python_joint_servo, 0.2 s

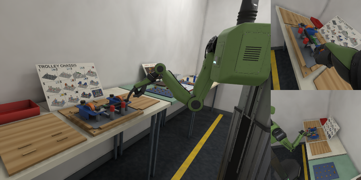R joints 11 -5 125 -98 -7, 486 -123 95, 3 1 -100, 99 11 3, 0, tips 33 78 94, 26 116 119, 5 40 64, -10 37 59. Torso joints 737. Base. Camera 400 731 383, 13 -96 -26, -99 -15 6
arm.servo_j([0.187, -0.089, 2.189, -1.710, -0.125])
arm.gripper.move(0.000)
arm.move_thumb(0.033, 0.078, 0.094)
arm.move_index(0.026, 0.116, 0.119)
arm.move_middle(0.005, 0.040, 0.064)
arm.move_ring(-0.010, 0.037, 0.059)
torso.move(0.737)
base.move(0.000, 0.000, 0.000)

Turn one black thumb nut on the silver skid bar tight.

arm.servo_j([0.242, -0.108, 2.090, -1.701, -0.149])
arm.move_thumb(0.033, 0.079, 0.094)
arm.move_index(0.027, 0.103, 0.123)
arm.move_middle(0.006, 0.040, 0.064)
